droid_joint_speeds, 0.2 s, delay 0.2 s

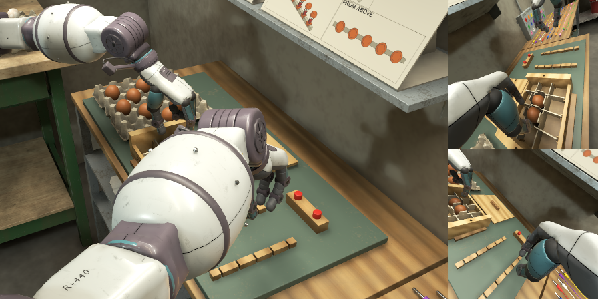R joints 124 75 -99 111 75 -51 24, 718 -383 174, 0 0 -100, 96 29 0, 19, tips 21 38 153, 30 78 155, 6 77 155. L joints 95 35 -68 103 64 -65 15, 746 -12 123, -1 0 -100, -66 75 0, 26, tips 21 -26 153, 22 -90 155, 9 -55 91. Torso joints 418. Base. Camera 258 -919 801, 47 66 -58, 83 -56 2

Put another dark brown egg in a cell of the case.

[0.00, 0.01, 0.00, 0.00, 0.00, 0.00, -0.01, 0.84, 0.000, 0.000, 0.000, 0.000, 0.000, 0.000, 0.000, 0.000, 0.000, -0.05, 0.15, 0.08, 0.02, -0.28, -0.12, 0.49, 0.79, 0.000, 0.000, 0.000, 0.000, 0.000, 0.000, 0.000, 0.000, 0.000, 0.000, 0.000, 0.000, 0.00]
